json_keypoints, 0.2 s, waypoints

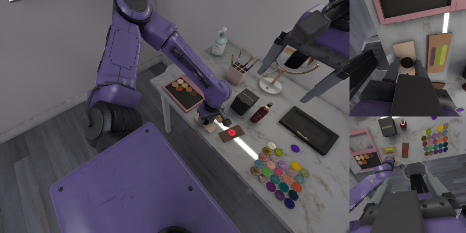R 418 73 373, 0 0 -100, 0 -100 0, 94. L 396 201 20, 0 0 -100, 94 -35 0, 44. Camera 91 52 599, 31 39 -87, 78 -62 0
{"right": {"points": [417.7, 72.6, 492.7, 417.6, 129.7, 372.7, 417.6, 15.7, 372.7]}, "left": {"points": [395.6, 200.6, 140.2, 425.8, 189.5, 20.2, 365.6, 211.6, 20.2]}}

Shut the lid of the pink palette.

{"right": {"points": [417.4, 72.6, 492.9, 417.4, 129.7, 372.9, 417.4, 15.7, 372.8]}, "left": {"points": [401.2, 220.3, 165.6, 436.1, 205.6, 47.3, 376.2, 228.5, 44.2]}}
